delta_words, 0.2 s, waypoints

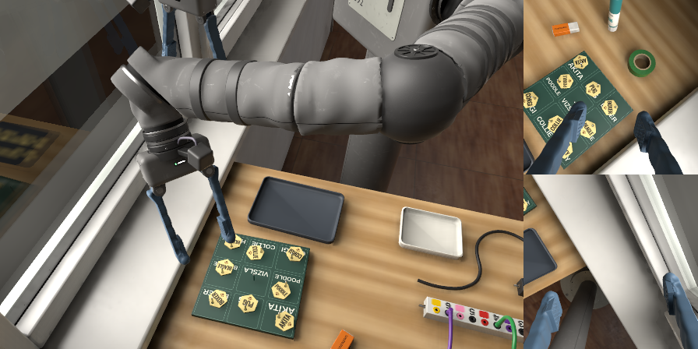R -127 444 692, 0 100 0, -82 0 57, 124. L -89 545 359, 25 87 -44, -87 0 -49, 61. Camera 1532, 0 74 68, 100 0 0

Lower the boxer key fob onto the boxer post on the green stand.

done
